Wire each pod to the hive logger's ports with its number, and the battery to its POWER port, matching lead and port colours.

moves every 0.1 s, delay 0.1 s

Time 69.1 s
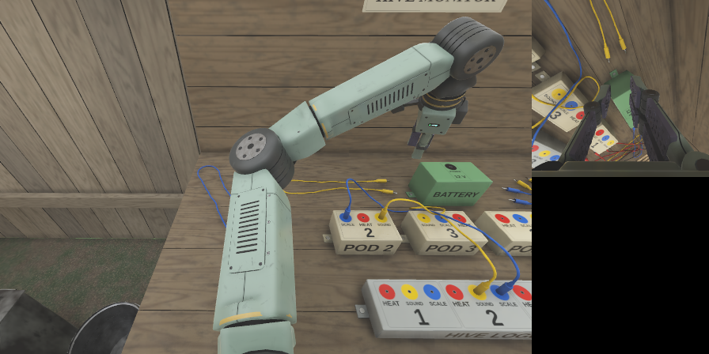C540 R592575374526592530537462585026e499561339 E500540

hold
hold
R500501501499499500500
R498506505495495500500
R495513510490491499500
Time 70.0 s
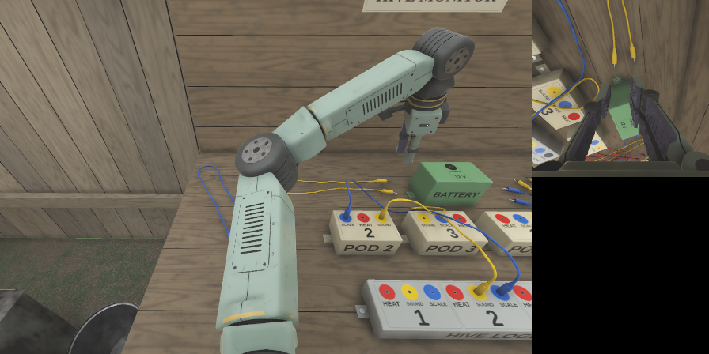C540 R590583379522596516520480596026e501563340 E500540

R497530509487486502500
R498530507491490502500
R500527504496495501500
R501523501
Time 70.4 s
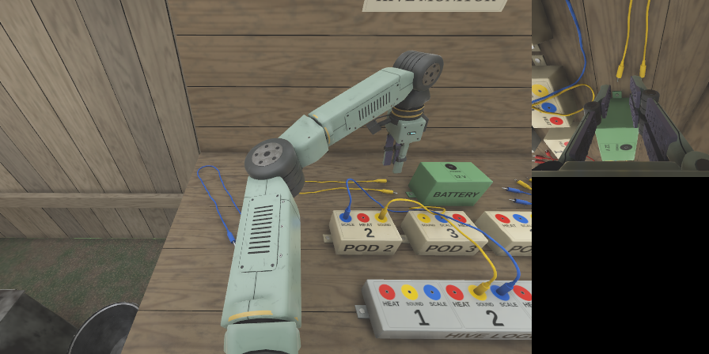C540 R589596384518598501500499600026e505567340 E500540

R501514500
R500504500500500500500
hold
hold
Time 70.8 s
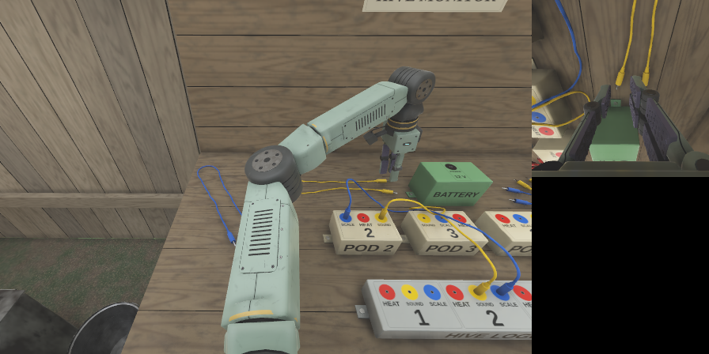C540 R589602384518598500499500600026e504571341 E500540

R500509502500506500500
R500519503500513500500
R501524503500516500500
R501523502500515500500
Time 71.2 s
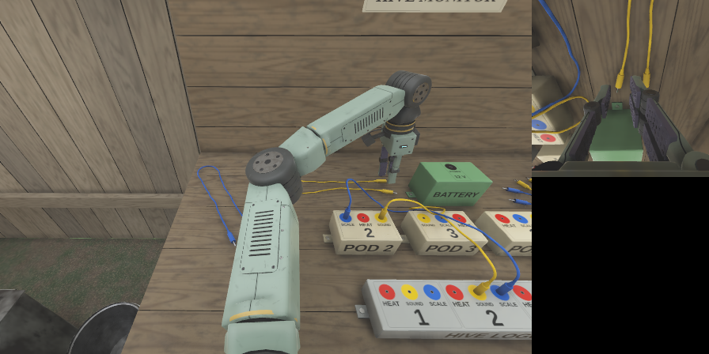C540 R589606385517598499508500600026e505573341 E500540

R500522501500511500500
R500520500500507500500
R500516500
R500512500
